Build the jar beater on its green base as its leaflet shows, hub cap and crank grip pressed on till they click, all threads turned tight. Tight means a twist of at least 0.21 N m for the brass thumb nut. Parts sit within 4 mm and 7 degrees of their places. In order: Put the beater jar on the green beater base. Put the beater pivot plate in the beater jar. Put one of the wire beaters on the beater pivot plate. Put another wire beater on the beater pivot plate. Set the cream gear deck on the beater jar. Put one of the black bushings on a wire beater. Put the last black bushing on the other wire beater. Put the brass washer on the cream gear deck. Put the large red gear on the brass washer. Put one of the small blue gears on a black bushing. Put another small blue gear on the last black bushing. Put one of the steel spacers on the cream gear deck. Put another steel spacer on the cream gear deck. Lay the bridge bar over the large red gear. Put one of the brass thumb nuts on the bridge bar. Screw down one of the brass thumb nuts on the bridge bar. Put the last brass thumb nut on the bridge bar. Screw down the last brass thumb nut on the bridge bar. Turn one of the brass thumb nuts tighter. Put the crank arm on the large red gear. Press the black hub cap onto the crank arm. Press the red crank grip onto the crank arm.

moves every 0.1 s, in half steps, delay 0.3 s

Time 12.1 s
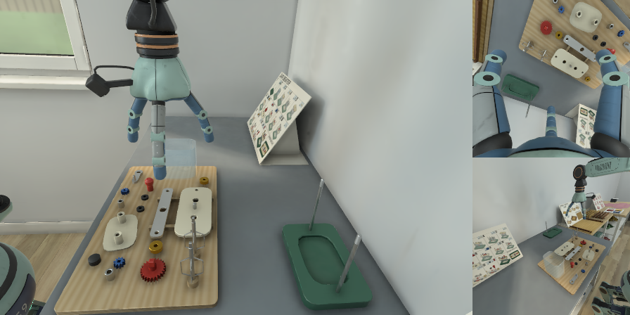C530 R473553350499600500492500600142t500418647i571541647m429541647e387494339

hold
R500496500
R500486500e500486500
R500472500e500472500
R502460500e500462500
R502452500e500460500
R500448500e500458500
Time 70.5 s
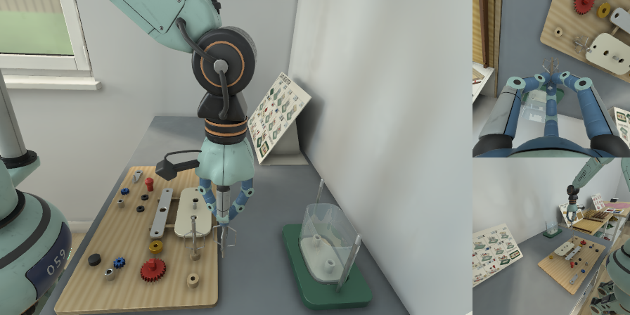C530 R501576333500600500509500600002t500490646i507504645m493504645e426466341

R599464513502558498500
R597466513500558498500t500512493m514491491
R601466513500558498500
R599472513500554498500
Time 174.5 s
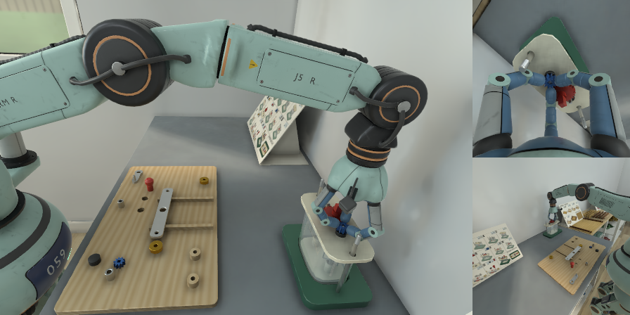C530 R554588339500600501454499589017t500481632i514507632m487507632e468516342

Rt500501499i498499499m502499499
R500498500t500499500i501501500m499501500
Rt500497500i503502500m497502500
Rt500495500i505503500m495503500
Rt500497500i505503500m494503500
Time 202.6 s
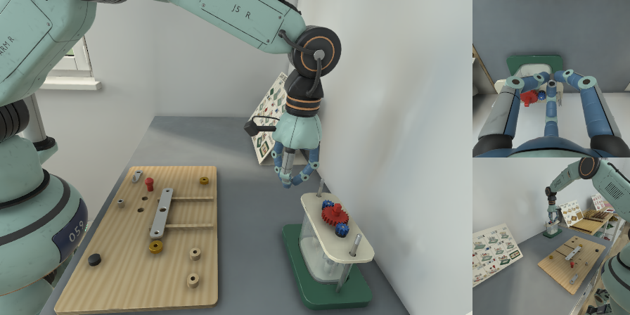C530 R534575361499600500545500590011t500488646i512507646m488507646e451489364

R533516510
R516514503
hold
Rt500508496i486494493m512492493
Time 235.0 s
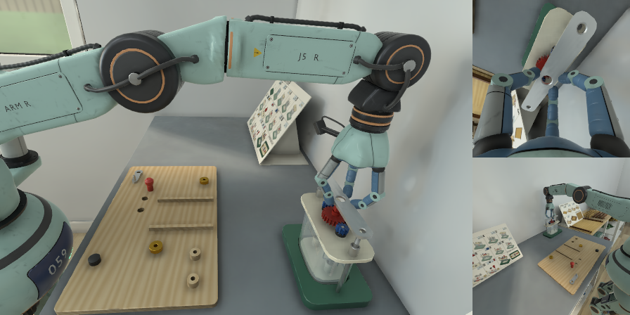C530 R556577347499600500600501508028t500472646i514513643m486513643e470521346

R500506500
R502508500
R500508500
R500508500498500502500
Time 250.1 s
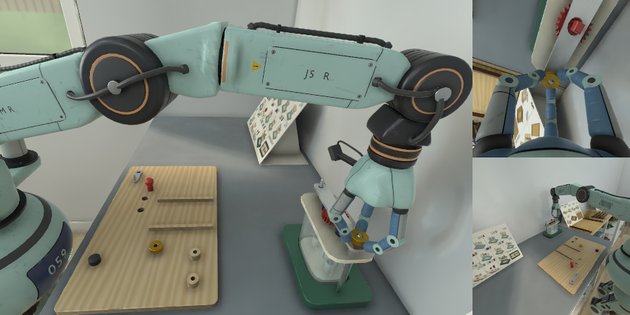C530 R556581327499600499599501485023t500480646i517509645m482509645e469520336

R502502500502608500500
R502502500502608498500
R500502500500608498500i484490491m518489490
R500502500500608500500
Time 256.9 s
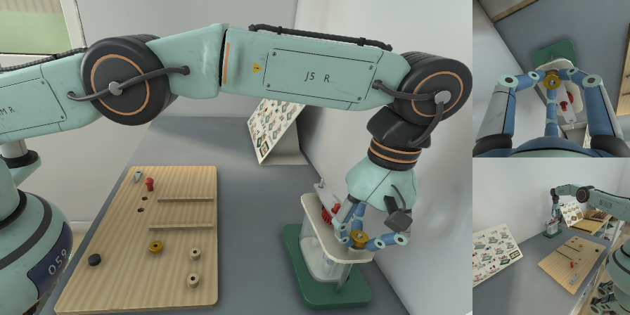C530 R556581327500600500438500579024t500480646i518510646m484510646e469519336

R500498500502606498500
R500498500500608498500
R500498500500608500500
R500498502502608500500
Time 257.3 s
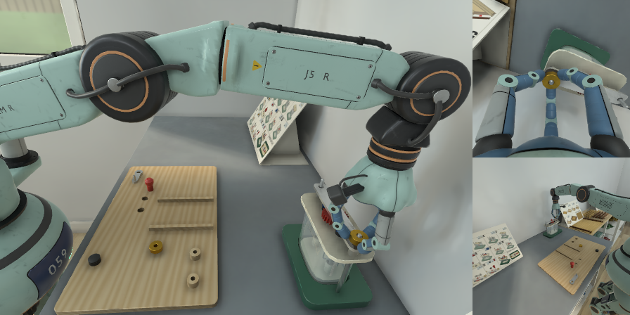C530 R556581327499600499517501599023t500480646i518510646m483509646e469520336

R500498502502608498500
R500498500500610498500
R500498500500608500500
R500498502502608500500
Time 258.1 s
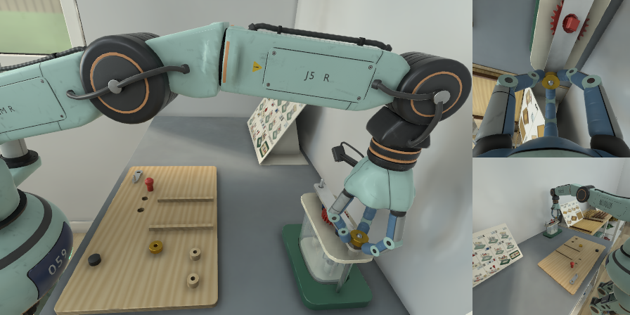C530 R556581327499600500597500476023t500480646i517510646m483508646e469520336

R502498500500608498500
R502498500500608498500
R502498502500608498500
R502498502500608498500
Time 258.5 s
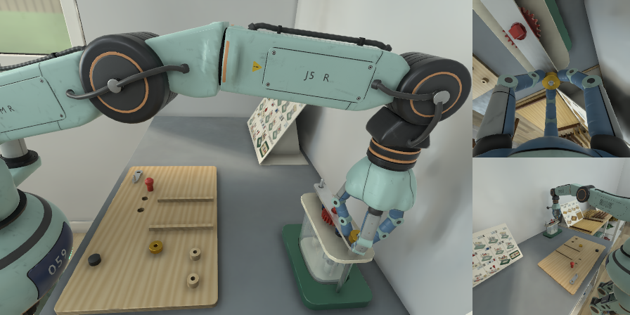C530 R556581327499600499547500412023t500480645i517510646m483509646e469520336

R502498500502608498500
R502498500502608500500
R502498500500610500500t500513494i482488489m520489489
R502498500500608498500
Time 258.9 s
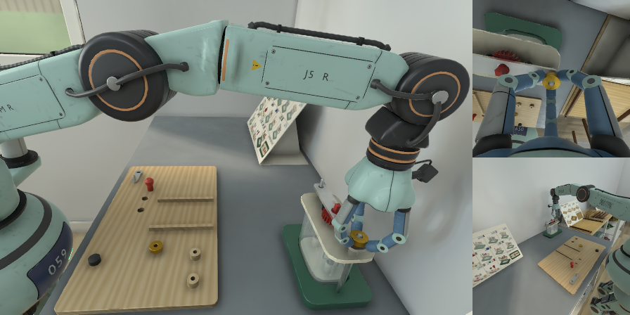C530 R556582327500600499467499406023t500481645i517510646m483510646e469519336

R500498500500598498500
R502498500500560500500
hold
hold
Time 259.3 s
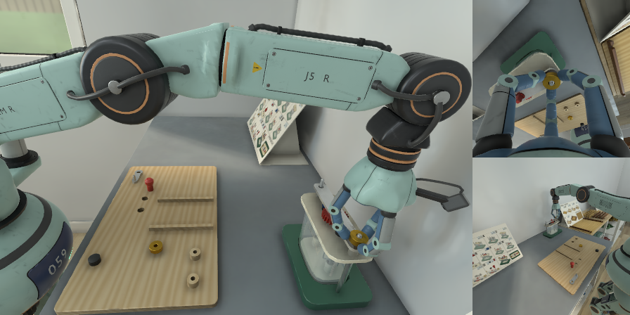C530 R556582327500600500408500460023t500481645i517510646m483510646e469519336

R500500500500500500500i480489489m519488489
hold
hold
hold
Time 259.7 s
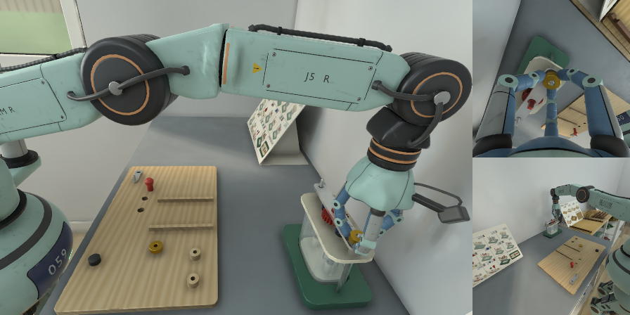C530 R556582327499600500401499486023t500481645i518510646m483510646e470520336

hold
R500500500
hold
hold
hold
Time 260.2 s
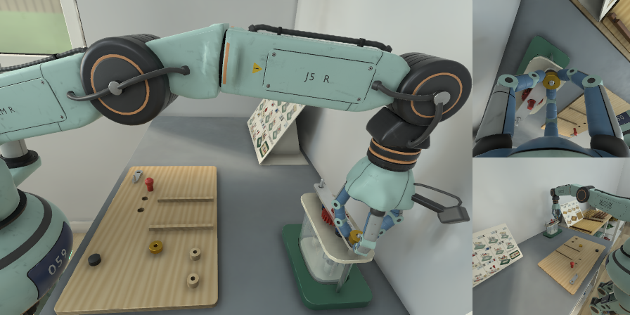C530 R556582327499600500401499486023t500481645i518510646m483510646e470520336

Rt500508497i486493494m513492494
Rt500502499i497498499m503498499
Rt500499500i501501500m499501500
Rt500497500i503502500m497502500
Rt500496500i503502500m497502500
hold
Ri502501500m497502500
Rt500498500i502501500
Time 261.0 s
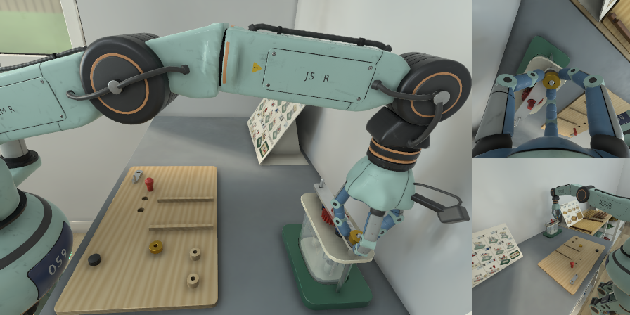C530 R556582327499600500401499486029t500478646i520511646m481511646e469520336

R500500500500486500500m498501500
R500498500500444500500t500498501i501501500m498501500
R500498500498406500500
R500498500498392500500
R500500500500392500500
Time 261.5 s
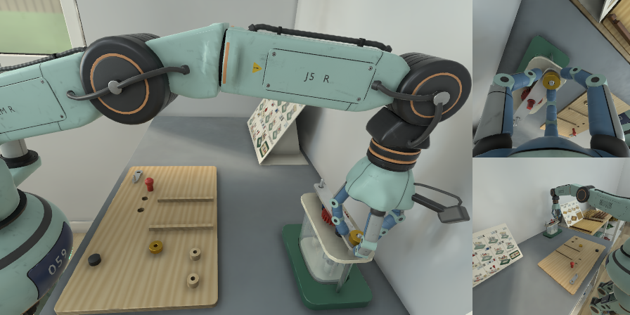C530 R556582327499600500402499482035t500474646i523513647m478513646e469520336

R500500500500392500500
R500500500500392500500
R500498500500392502500
R500500500500390502500
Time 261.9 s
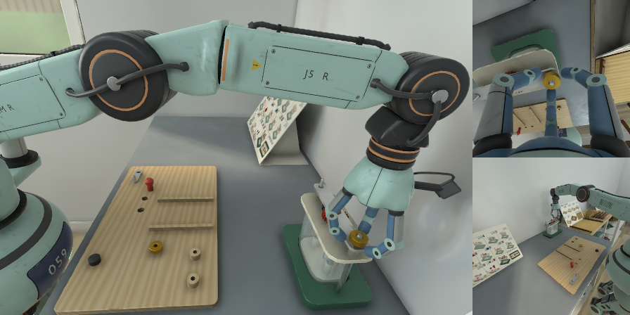C530 R556581327500600499441499419038t500473647i523513647m477514646e469519336

R500502500500392500500
R500500500500394500500
R500498500500394500500
R500500500500390500500
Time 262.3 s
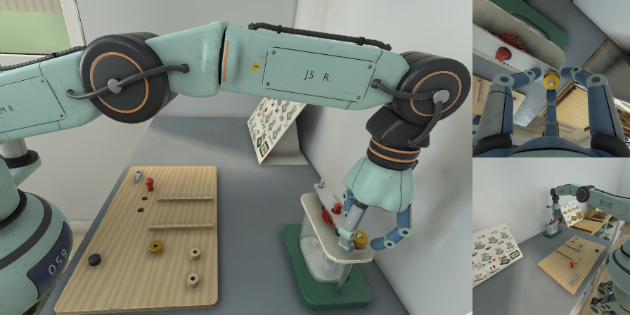C530 R556581327499600499521500402038t500473647i523513647m477514646e469520336

R500500500498392502500
R500500500498390502500
R500500500500392500500
R500500500500392500500
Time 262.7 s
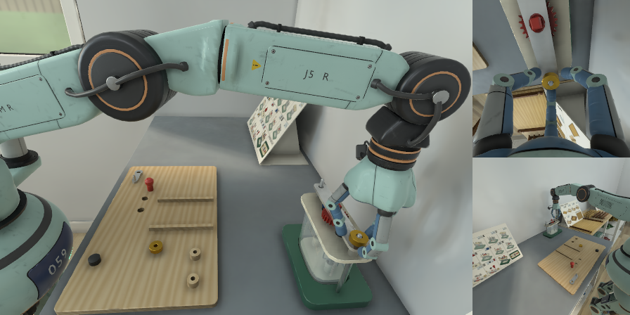C530 R556581327500600500586500448038t500473647i523513647m477514646e469519336

R498500500500392502500
R500500500500392502500
R500500500498392500500
R500502500498392500500
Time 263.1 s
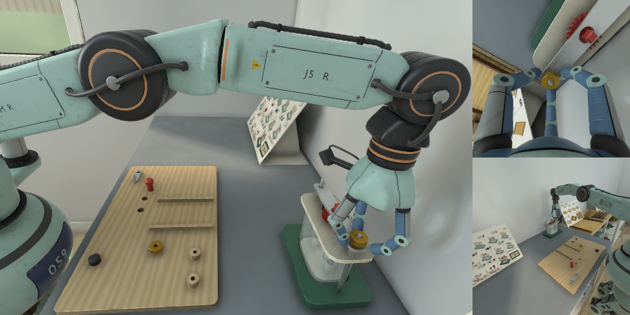C530 R556581327500600500596500529038t500473647i523513647m477514646e469519336

R500500500500392500500
R500500500500392500500
R500500500498392500500
R500498500498394502500
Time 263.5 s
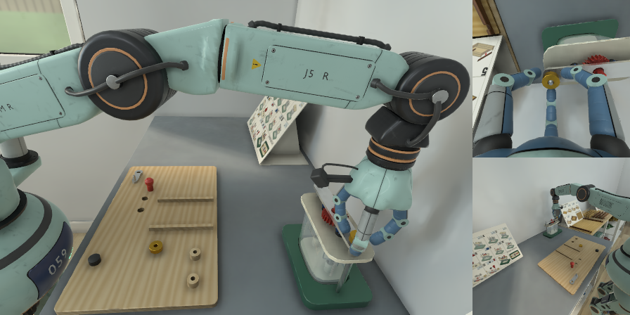C530 R556581327500600499543501590038t500473647i523513647m477514646e469519336

R500500500500392502500
R500500500500390500500
R500500500500390500500
R500500500500406500500
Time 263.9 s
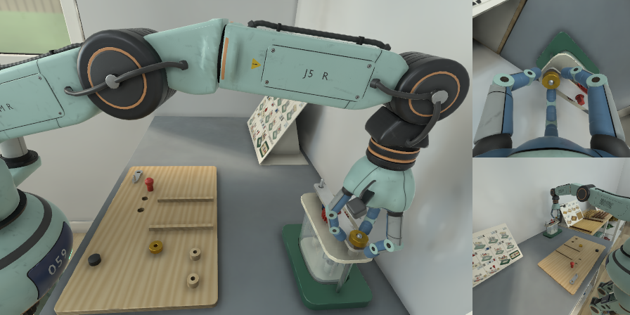C530 R556581327500600499464501593038t500473647i523513647m477514646e469519336

R500500500500448500500
R500500500
hold
Rt500509500i493496500m507496500
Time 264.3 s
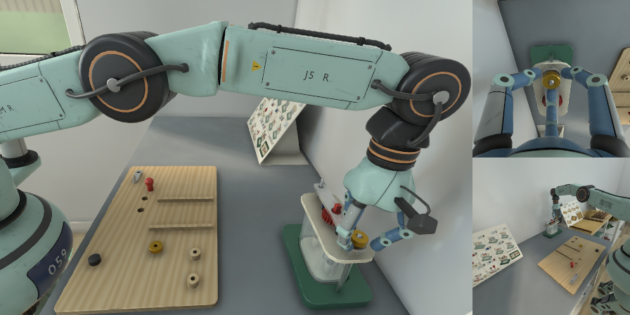C530 R556581327500600500408500540038t500473647i523513647m477514646e469519336

Rt500502499i498499499m502499499
Rt500507498i492495497m508495497
Rt500505500i496497500m504498500
Rt500503501i501501501m502499501
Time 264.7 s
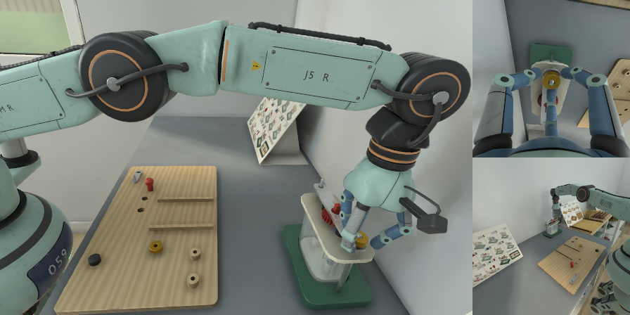C530 R556581327500600500406500533036t500474647i522513647m477513646e469519336

Rt500500499i498499499m501500500
Rt500506496i489494494m509495495
Rt500511494i484491491m514492492
R500500500500512500500t500509496i487492493m511493494
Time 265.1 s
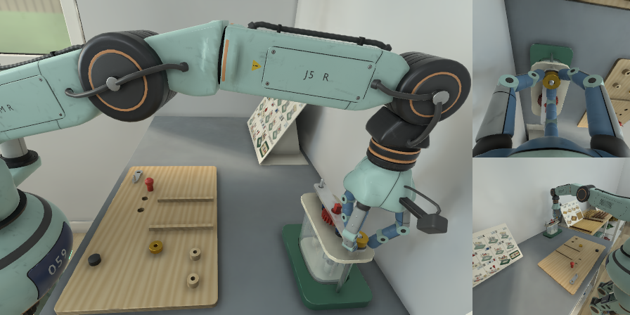C530 R556581327500600500406500533026t500479647i519511647m482511646e469519336

R500498500500554500500i488493494
R500498500500592500500
R500498500500606500500t500510496i486493493m511493494
R500498500500610500500t500512495i484492492m513492493
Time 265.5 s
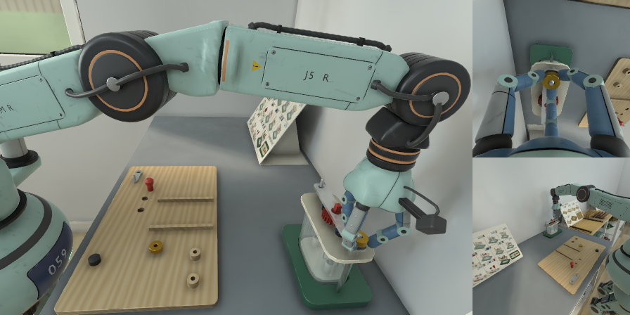C530 R556582327500600500407500537024t500480645i518510645m483510645e469519336

R500498500500610498500t500513494i482491490m515490491
R500498500500608498500i482490490m516490491
R500498502500606500500
R500498502502608500500
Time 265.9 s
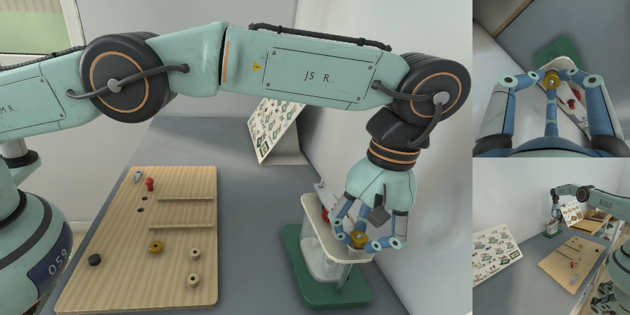C530 R556582327499600499458500591024t500480645i518510645m483510645e469520336

R500498500502608498500
R500498500500608500500
R500498502500610500500
R500500502502610498500
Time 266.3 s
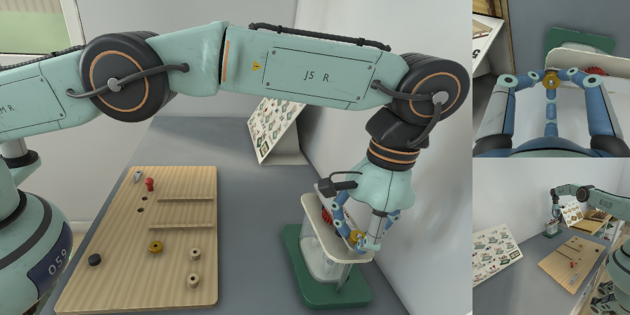C530 R556582327500600499538501592023t500480646i518509645m484509645e469519336

R500498502502608498500
R500498502500610500500
R500500502500608500500
R500498502502610498500
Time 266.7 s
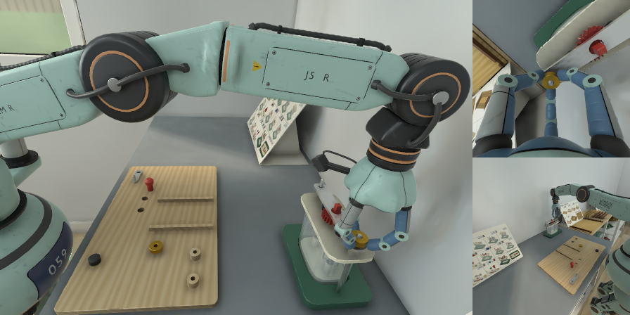C530 R556582327500600499594500535023t500480646i517509645m483509645e469519336

R500498502502608498500i484491491
R500500502500610500500
R500498502500608500500
R502498502500610498500
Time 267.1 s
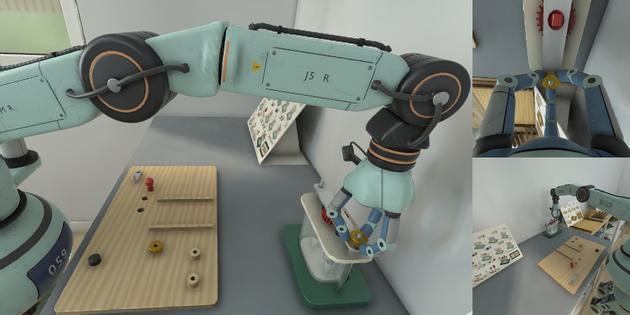C530 R556582327500600500589500454023t500480645i517510645m483509645e469519336

R502500502500608498500
R502498502500608498500
R502498502500608498500
R502500502500610500500
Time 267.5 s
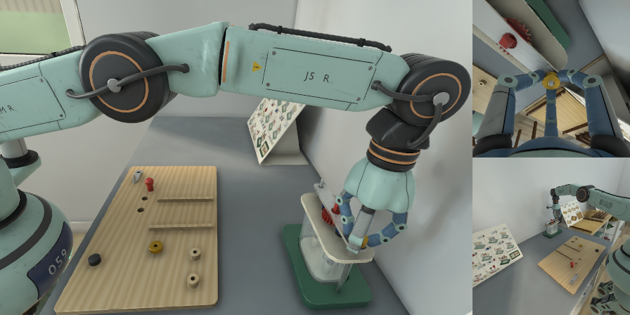C530 R556582327500600499526500403023t500480645i517510645m483509645e469519336

R502498500502610500500
R502498500500608498500
R500500500500608498500
R500500500500596498500
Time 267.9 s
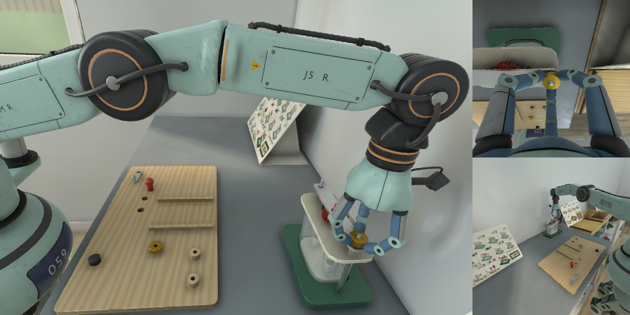C530 R556582327499600499446499416023t500481645i517510645m483510645e469520336

R502498500500554500500
hold
hold
Rt500511495i484490492m515491491
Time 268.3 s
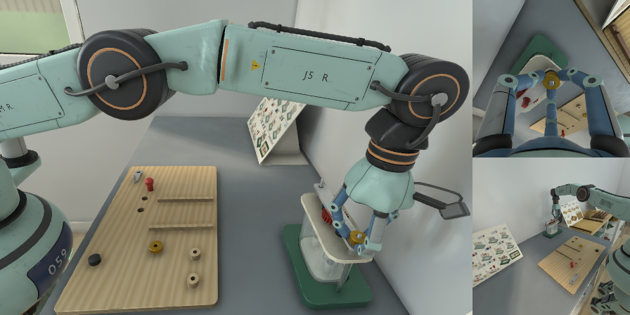C530 R556582327500600500402500479023t500480645i518510645m483510645e469518336

Rt500505498i493496497m507496497
Rt500499500i501500500m499500500
Rt500497500i502501500m498501500
R500500500t500496500i503501500m497501500
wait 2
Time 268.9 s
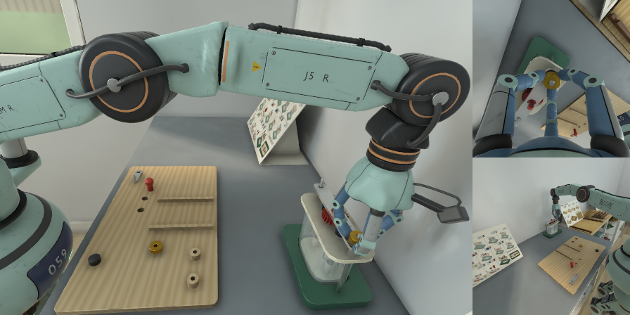C530 R556582327500600500401500486026t500480646i519511646m482511645e469519336

Rt500498500i501501500m498501500
Rt500497501i503502501m496502501
Rt500496501m495502501
Rt500496501i503502500m496502501
Ri502501500
Rm498501501
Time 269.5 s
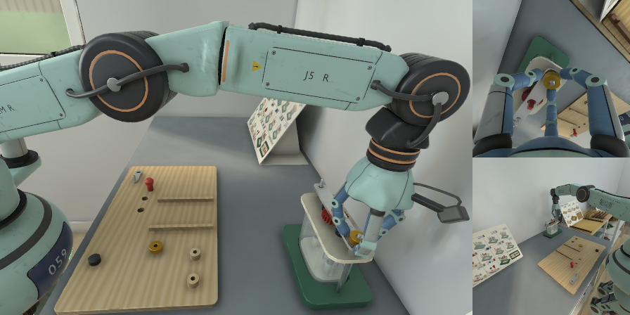C530 R556582327500600500401500485034t500475646i522513646m479513646e469519336

hold
Rm498501501
hold
hold
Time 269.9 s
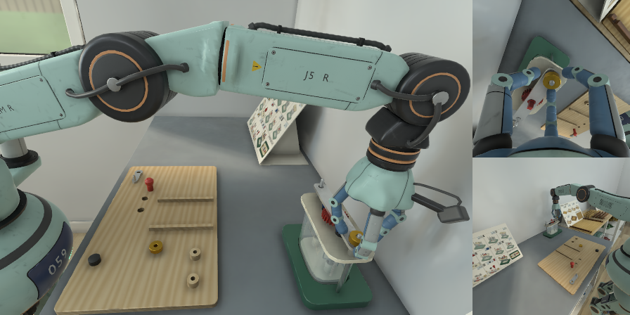C530 R556582327500600500401500485041t500471647i525514646m476514646e469519336

Rm498501500
R500494500500498500500
R498472502500492500500
R489456502500482500500
R470464506500462500500m501500500
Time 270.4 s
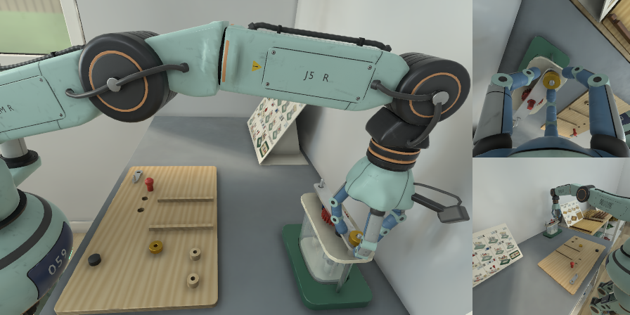C530 R556582327500600500401500485041t500471647i525514646m475514647e469519336

R451482511500444500500
R440498513498436500500
R439508513498434500500
R439512513500432500500
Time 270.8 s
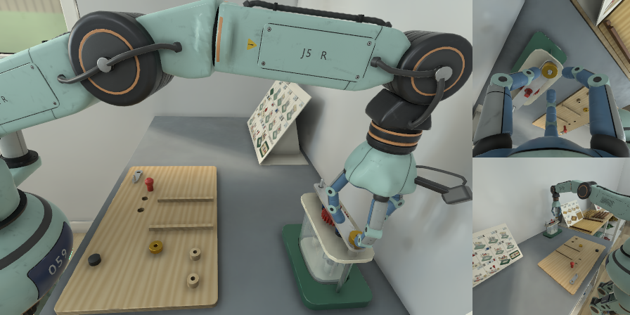C530 R553575327500600500405500470042t500471647i525514646m474515647e466511336

R439514513500432502500
R438516515500432502500
R438518515500430500500
R438518515500430500500
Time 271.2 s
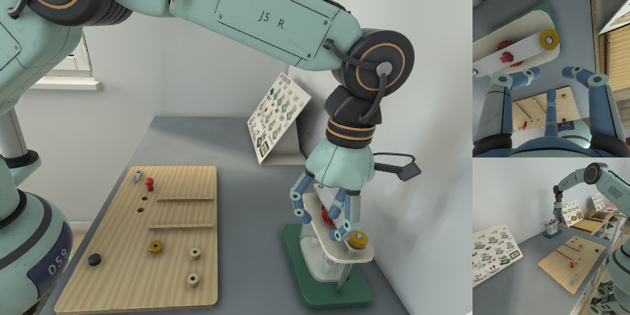C530 R539576331501600499432500427042t500471647i525514646m475515647e455491339

R439518513500430502500
R440518513500432502500
R440518513500432502500
R439520513500430502500
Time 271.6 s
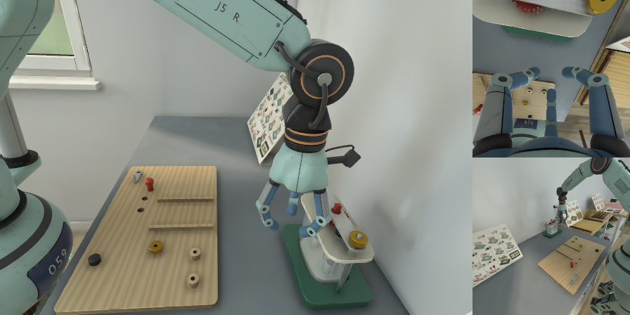C530 R526580334501600500478500402042t500471647i525514646m475515647e446481340

R439520513500430502500
R440518515500432500500
R440518515500432500500
R440518515500430502500
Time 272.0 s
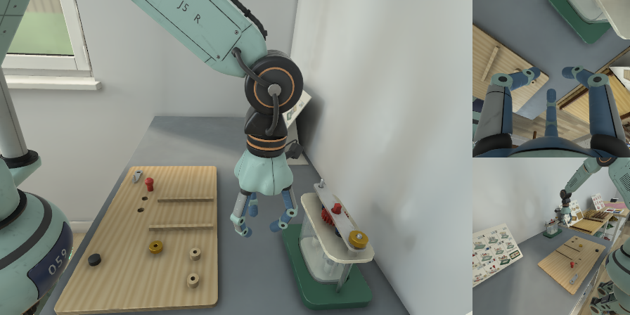C530 R512584337500600500531500405042t500471647i525514646m475515647e438474342

R439518513500430502500
R439520513500432500500
R438520515500430500500
R440518515500430502500
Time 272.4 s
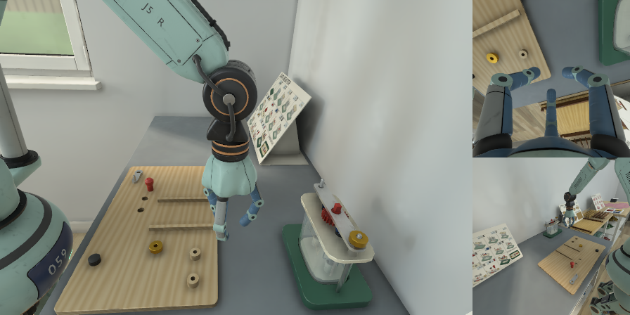C530 R499588340500600500575500434042t500471647i525514646m475515647e431469343

R442518515500432502500
R438520515500430500500
R438520515498430500500
R440520513498432502500
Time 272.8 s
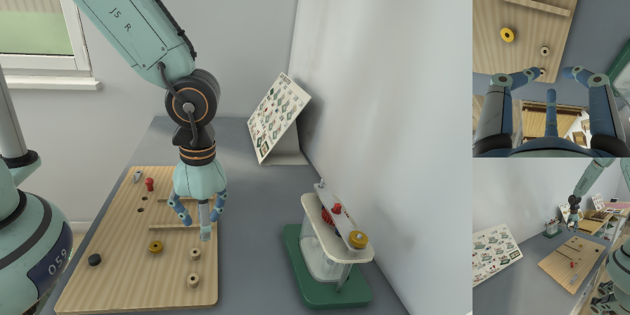C530 R485592344500600500598500480042t500471647i525514646m475515647e425466345

R442522513500432502500
R440524515500430500500
R446526514500436500500
R459532511500450502500
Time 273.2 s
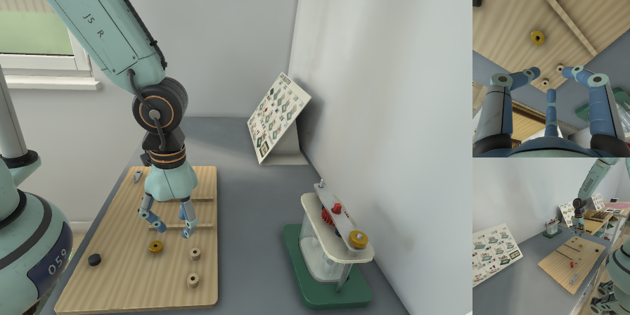C530 R472597347500600499594500533042t500471647i525514646m475515647e420463346

R477534506500468502500
R491520502500484500500
hold
hold
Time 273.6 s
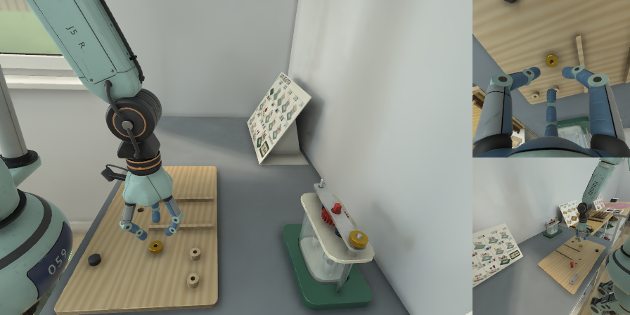C530 R460603350500600500569500572042t500471647i525514646m475515647e419463347

hold
hold
hold
hold
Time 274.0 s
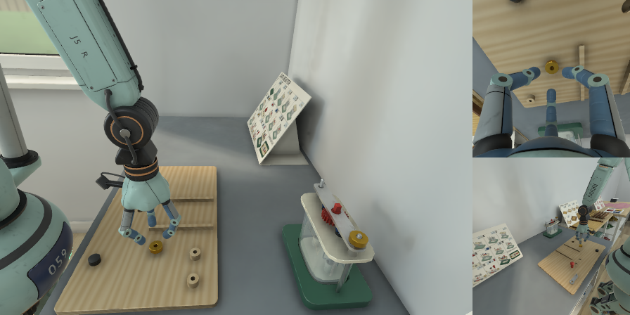C530 R459605350500600500564500577042t500471647i525514646m475515647e421464348

R500518500
R500536502
R500542502
R500540500
R500534500
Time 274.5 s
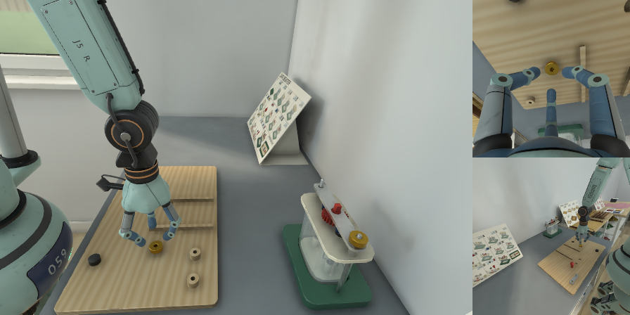C530 R459608350500600500564500577042t500471647i525514646m475515647e423465348

R500526500
R498514500
R500504500
hold
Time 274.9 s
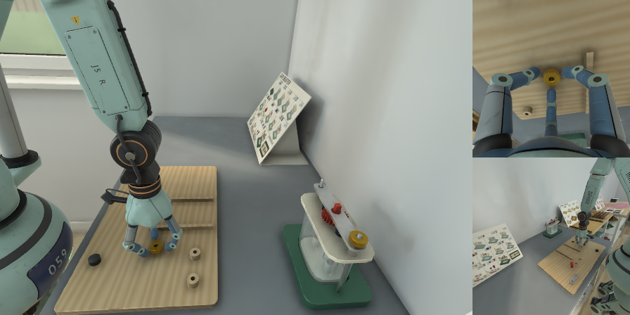C530 R459616350500600500564500577042t500471647i525514646m475515647e432470348

Rt500506500i495497500m505497500
Rt500512500i490494500m510494500
Rt500512500i490494500m510494500
Rt500502499i497498499m503498499
Rt500506496i491495495m508495495
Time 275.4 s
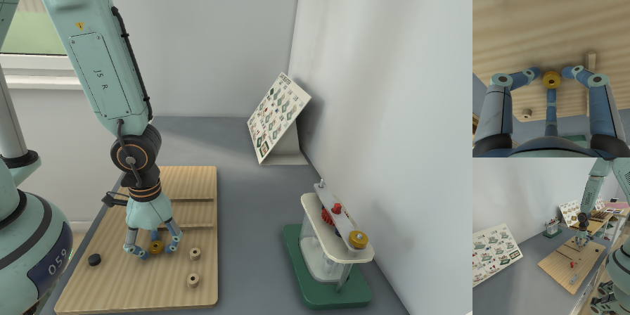C530 R459617350500600500564500577040t500472647i524514647m475515647e433471349

Rt500512493i484491490m516491490
Rt500513494i483491491m516491491
Rt500510496i487493494m512493494
hold
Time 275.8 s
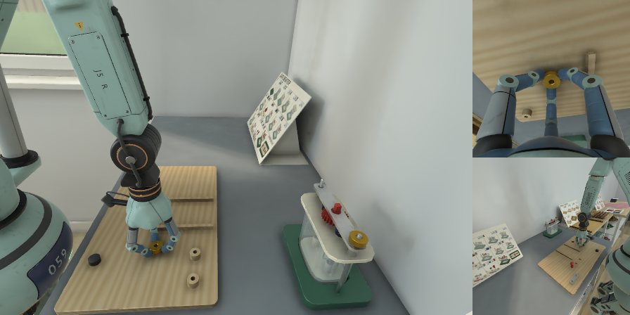C530 R459617350500600500564500577026t500479646i518510647m482511646e433471349

hold
R508470502500486500500
R520440504500468500500
R541428508500454500500
R563430512500446502500t500511495i485491492m514492493
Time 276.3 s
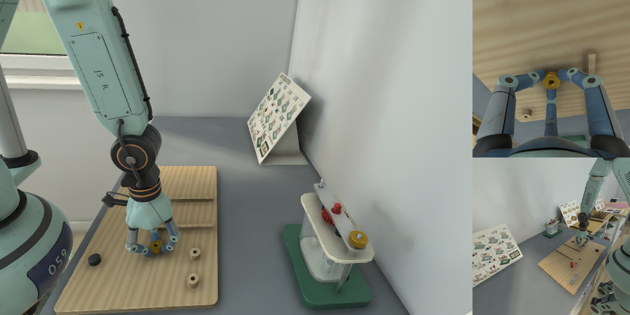C530 R459617350500600500564500577024t500480646i518510646m483510645e433471349

R581438515500442502500t500513494i483490491m515491492
R588448517500442500500t500514493i482489489m517490490
R588458517500442500500m517490491
R592460518500442500500
